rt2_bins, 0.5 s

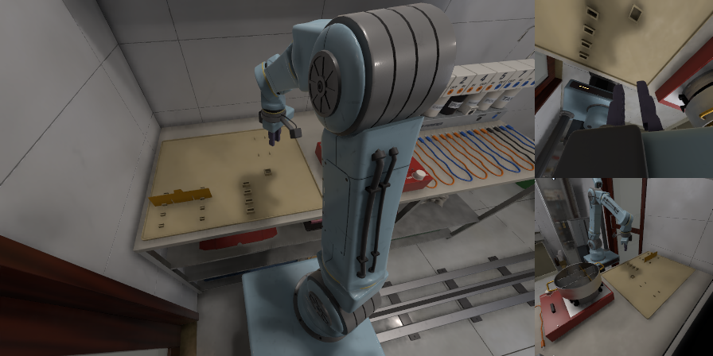R 487 50 242, 0 -1 -100, 63 -78 1, 17. Base. Head -12 51. Camera 15 169 648, 62 -13 -77, -21 -98 0

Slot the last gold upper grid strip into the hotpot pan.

0 125 221 128 129 127 177 195 128 128 128 128 128
